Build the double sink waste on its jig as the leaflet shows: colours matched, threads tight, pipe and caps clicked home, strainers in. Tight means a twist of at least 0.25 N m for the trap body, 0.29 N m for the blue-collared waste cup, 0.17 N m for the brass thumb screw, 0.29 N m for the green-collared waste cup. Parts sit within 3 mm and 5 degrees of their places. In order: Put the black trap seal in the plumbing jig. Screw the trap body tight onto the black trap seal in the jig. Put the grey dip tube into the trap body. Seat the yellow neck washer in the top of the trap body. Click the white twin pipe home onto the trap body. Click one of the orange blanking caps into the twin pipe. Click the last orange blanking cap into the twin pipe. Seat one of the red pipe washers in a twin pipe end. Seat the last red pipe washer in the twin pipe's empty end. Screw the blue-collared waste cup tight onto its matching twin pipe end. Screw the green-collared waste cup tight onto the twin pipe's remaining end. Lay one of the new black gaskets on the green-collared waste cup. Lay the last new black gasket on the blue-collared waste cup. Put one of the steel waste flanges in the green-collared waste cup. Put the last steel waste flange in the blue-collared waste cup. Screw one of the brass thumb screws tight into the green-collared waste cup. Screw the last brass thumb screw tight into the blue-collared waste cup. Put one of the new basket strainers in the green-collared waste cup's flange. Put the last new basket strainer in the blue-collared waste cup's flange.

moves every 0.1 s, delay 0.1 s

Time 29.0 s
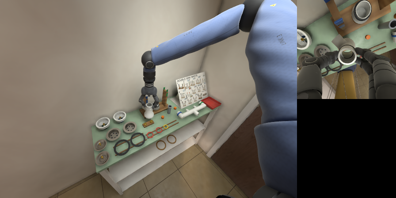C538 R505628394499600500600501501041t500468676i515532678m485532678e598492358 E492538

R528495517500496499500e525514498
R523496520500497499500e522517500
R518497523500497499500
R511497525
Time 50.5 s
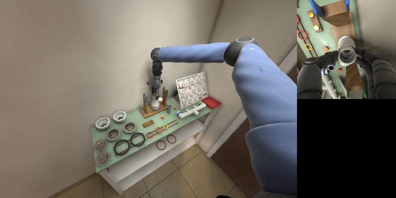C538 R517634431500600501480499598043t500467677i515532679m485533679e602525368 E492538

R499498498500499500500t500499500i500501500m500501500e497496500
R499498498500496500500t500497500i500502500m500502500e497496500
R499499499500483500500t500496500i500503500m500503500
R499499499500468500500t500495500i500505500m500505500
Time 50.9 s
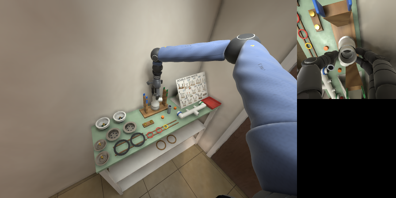C538 R516634431500600500469499595048t500464677i515535679m485536679e602523368 E492538

R500498499500458500500t500494500i500506499m500506499
R501498499501453500500m500504499e496489499
R500498500501451500500i500502499
R500497500501450500500
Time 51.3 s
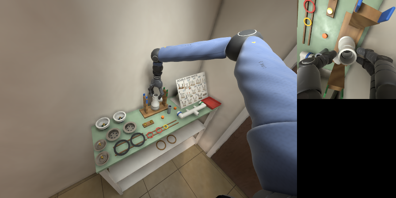C538 R517634431499600501416499554059t500459677i515540678m485541678e601518367 E492538

R500499500500451499500e493490499
R500499500500451499500m500499500
R499498500500450500500e491487499
R499498499500451500500
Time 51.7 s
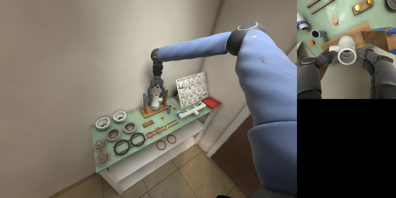C538 R517634432499600499402499482059t500459677i515540678m485540678e598512366 E492538

R499497500501451500500
R499499500501451500500e489488499
R499498500501451499500
R498498499500451499500
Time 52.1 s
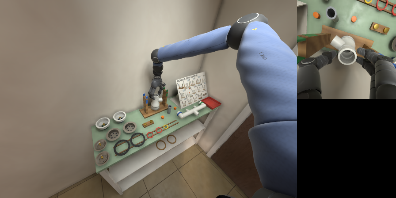C538 R517634432500600500439499420059t500458677i515540678m485540678e594505365 E492538

R498498499500451500500e486486498
R498498499500450500500
R498498499501449500500
R498499498501448500500e485485498
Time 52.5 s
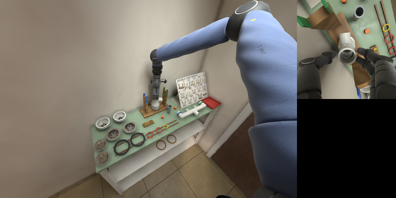C538 R517634432500600499511499401059t500458677i515540678m485540678e589498364 E492538

R498498498500448500500
R498497499500449500500
R499499498501449500500e482486496
R499498498501449500500
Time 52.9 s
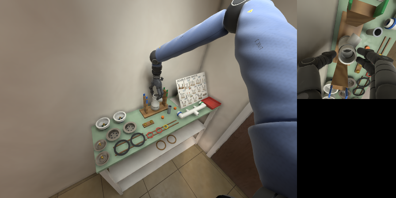C538 R516634432500600499578499437059t500458677i515540678m485540678e581490361 E492538

R498498498500450500500
R499498498500451500500
R499499498501452500500e493497500
R500498498501453500500e500502502
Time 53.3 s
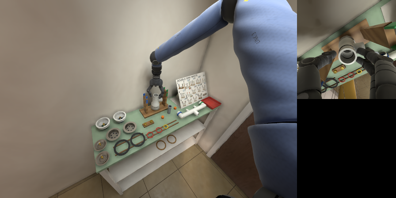C538 R516634432501600500600499506059t500458677i515540678m485540678e576484359 E492538

R500499497500453500500e501504502
R500498498500457500500e500504502
R499498498500474500500
R498498498500491500500
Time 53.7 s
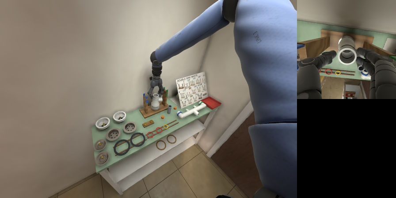C538 R516634431500600500580500560059t500458677i515540678m485540678e576484359 E492538

hold
hold
Rt500504500i500496500m500496500e504509505
Rt500505500i500495500m500495500e507512506
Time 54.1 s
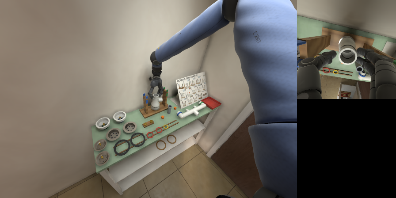C538 R516634431500600500579500561058t500459677i515540678m485539678e577485359 E492538

Rt500505500m500495500e507513506
R499498500500501500500t500505500i500495500m500495500e505512505
R499498499t500505500i500495500m500495500e505511505
R498499498500504500500t500505500i500495500m500495500e508514506
